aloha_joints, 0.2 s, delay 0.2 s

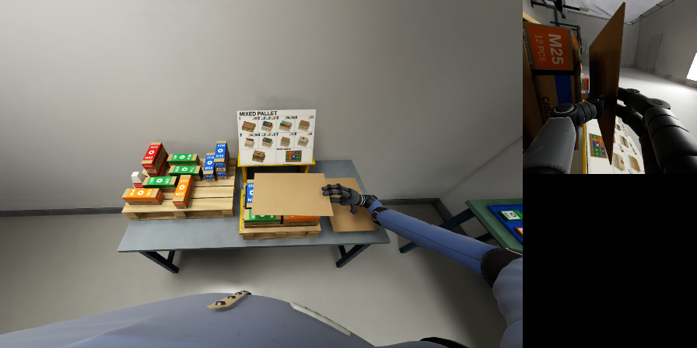R joints 43 44 -88 67 30 85 76, 696 -194 238, -16 95 28, 5 -28 96, 0, tips 0 -7 174, 15 11 178, -15 12 178. Torso joints 902. Base. Camera 133 7 994, 63 13 -77, 20 -98 -1
[0.748, 0.776, -1.529, 1.178, 0.530, 1.475, 1.321, 0.00, 0.000, -0.007, 0.174, 0.015, 0.011, 0.178, -0.015, 0.012, 0.178, 0.902, 0.000, 0.000, 0.000]

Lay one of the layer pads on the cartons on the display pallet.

[0.779, 0.727, -1.539, 1.112, 0.501, 1.537, 1.330, 0.00, 0.000, 0.006, 0.169, 0.015, -0.010, 0.167, -0.015, -0.008, 0.167, 0.903, 0.000, 0.000, 0.000]
